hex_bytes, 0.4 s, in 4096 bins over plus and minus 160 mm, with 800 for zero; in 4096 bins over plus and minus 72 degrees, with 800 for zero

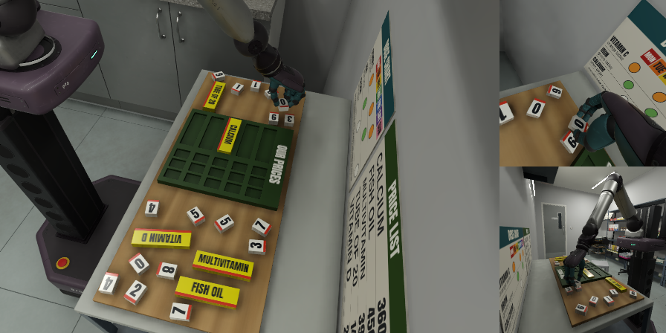R 137 612 701, -1 100 0, 97 1 22, 21, tips 15 29 124, 24 65 125, 6 64 125, -10 41 58, -21 41 53. Base. Camera 682, 6 79 61, 100 -7 0

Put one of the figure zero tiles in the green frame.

5464DF80480B804B36EF48008008008008008008008008008018037EE7F480A7F4800800800
